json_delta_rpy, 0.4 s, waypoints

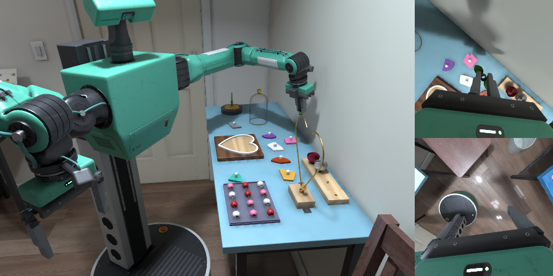R 344 -463 285, 0 0 -100, 0 -100 0, 110. L 526 508 193, 12 23 -96, 89 -46 0, 14. Base. Camera 760 -679 654, -46 77 -45, 87 49 -5

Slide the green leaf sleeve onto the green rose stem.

{"right": {"position": {"x": 0.1, "y": -0.1, "z": 0.0}}, "left": {"position": {"x": -120.2, "y": 86.1, "z": 22.3}, "rotation": {"roll": 0.1, "pitch": 0.3, "yaw": 2.4}, "grip": 0.10}, "base": {"forward": -0.1, "left": 0.1, "turn_left": 0.0}}
